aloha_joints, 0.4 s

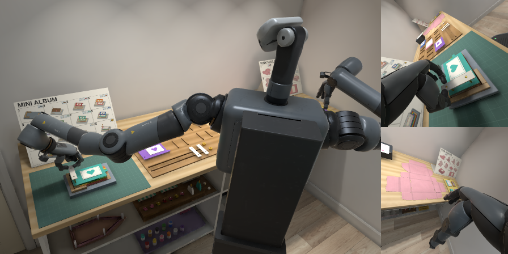R joints 27 79 -12 130 65 -82 50, 538 -282 338, 0 0 -100, 100 0 0, 96, tips 17 -13 122, 29 106 123, 6 107 125, -18 107 121. L joints -36 54 60 53 94 -99 -107, 54 742 77, 4 4 -100, -81 58 -1, 6, tips 17 -30 108, 25 -60 109, 6 -45 64, -13 -42 57. Torso joints 719. Base. Camera -700 115 847, 84 15 -52, 21 -97 7
[-0.623, 0.946, 1.044, 0.921, 1.632, -1.725, -1.872, 0.06, 0.017, -0.030, 0.108, 0.025, -0.060, 0.109, 0.006, -0.045, 0.064, -0.013, -0.042, 0.057, 0.472, 1.387, -0.208, 2.265, 1.128, -1.426, 0.867, 1.00, 0.017, -0.013, 0.122, 0.029, 0.106, 0.123, 0.006, 0.107, 0.125, -0.018, 0.107, 0.121, 0.719, 0.000, 0.000, 0.000]

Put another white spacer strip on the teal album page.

[-0.616, 0.942, 1.036, 0.914, 1.627, -1.719, -1.880, 0.00, 0.018, -0.036, 0.105, 0.025, -0.055, 0.106, 0.006, -0.045, 0.064, -0.013, -0.042, 0.057, 0.472, 1.386, -0.209, 2.265, 1.128, -1.426, 0.867, 1.00, 0.017, -0.013, 0.122, 0.029, 0.106, 0.124, 0.006, 0.107, 0.125, -0.018, 0.107, 0.121, 0.719, 0.000, 0.000, 0.000]
